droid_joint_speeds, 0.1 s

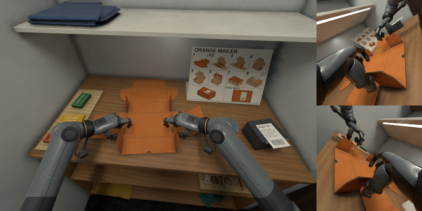R joints -1 31 -20 125 60 -51 -29, 494 -66 70, 23 40 -89, 47 75 46, 30, tips 17 14 108, 27 78 109, 6 44 75, -13 40 67. L joints -9 22 -2 126 66 -64 -42, 488 152 73, 27 -38 -88, -51 72 -47, 30, tips 17 -14 108, 27 -78 109, 6 -44 75, -13 -40 67. Torso joints 641. Base. Head 0 46. Camera 131 0 597, 70 0 -72, 0 -100 0

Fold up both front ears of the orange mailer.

[-0.08, -0.53, -0.36, 0.00, -1.34, -0.09, 0.74, 0.69, 0.000, 0.000, 0.000, 0.000, 0.000, 0.000, 0.000, 0.000, 0.000, 0.000, 0.000, 0.000, -0.11, -0.35, -0.48, 0.15, -1.23, 0.23, 0.71, 0.68, 0.000, 0.000, 0.000, 0.000, 0.000, 0.000, 0.000, 0.000, 0.000, 0.000, 0.000, 0.000, 0.000, 0.000, 0.000, 0.00, 0.00, 0.00]
